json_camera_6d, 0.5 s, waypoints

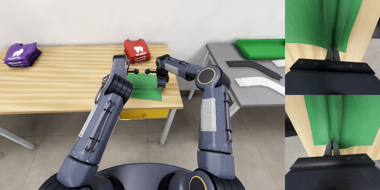R 114 -42 920, 0 61 79, 3 -79 61, 4. L -121 -46 925, 0 61 79, -3 79 -61, 2. Base. Head -2 52. Camera 1556, 0 -61 -79
{"right": {"position": [0.114, -0.042, 0.920], "rotation": [-0.999, -0.027, 0.021, 0.034, -0.791, 0.611], "gripper": 0.004}, "left": {"position": [-0.121, -0.046, 0.925], "rotation": [1.000, 0.020, -0.017, -0.026, 0.792, -0.609], "gripper": 0.002}, "base": [0.000, 0.000, 0.000], "head": [-0.036, 0.907]}

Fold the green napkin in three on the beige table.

{"right": {"position": [0.114, -0.077, 0.892], "rotation": [-1.000, -0.014, 0.018, 0.022, -0.824, 0.566], "gripper": 0.006}, "left": {"position": [-0.124, -0.081, 0.895], "rotation": [1.000, 0.012, -0.006, -0.014, 0.821, -0.571], "gripper": 0.002}, "base": [0.000, 0.000, 0.000], "head": [-0.036, 0.907]}
